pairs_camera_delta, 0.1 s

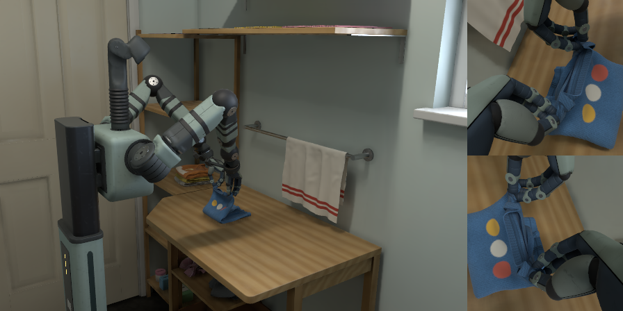R -15 152 1821, -14 98 13, 38 -7 92, 0, tips 14 36 103, 18 48 105, 4 48 105, -11 42 102. L -80 123 1913, -16 98 15, -99 -15 -7, 0, tips 14 -38 101, 17 -49 105, 3 -49 105, -11 -45 103. Base. Camera 726, 1 -97 -25

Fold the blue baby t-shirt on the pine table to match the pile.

R: position x=+2 y=+1 z=+2 rotation rx=-0.2 ry=-0.1 rz=+0.5 thumb thumb_x=+1 thumb_y=+16 thumb_z=-7 index index_x=-2 index_y=-12 index_z=-5 middle middle_x=+0 middle_y=-7 middle_z=-3 ring ring_x=+0 ring_y=+0 ring_z=+0 | L: position x=+2 y=+1 z=+2 rotation rx=-0.4 ry=-0.2 rz=+1.0 thumb thumb_x=+1 thumb_y=-13 thumb_z=-6 index index_x=+1 index_y=+11 index_z=-4 middle middle_x=+0 middle_y=+5 middle_z=-2 ring ring_x=+0 ring_y=+0 ring_z=+0
